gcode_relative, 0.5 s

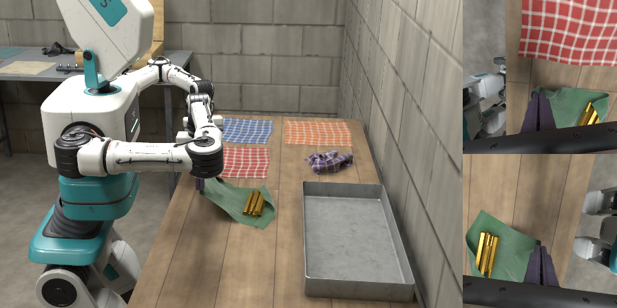R 326 43 107, 0 0 -100, -100 6 0, 2. L 328 243 77, 3 -17 -99, 99 17 0, 2. Base. Camera 432 -1441 876, -1 91 -41, 100 1 0

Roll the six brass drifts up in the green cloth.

T1 G91 G1 X-3.6 Y-0.8 Z-7.5 A0.0 B-1.1 C0.0 S3.2
T2 G91 G1 X-1.7 Y0.1 Z-4.9 A0.0 B0.0 C0.0 S3.1
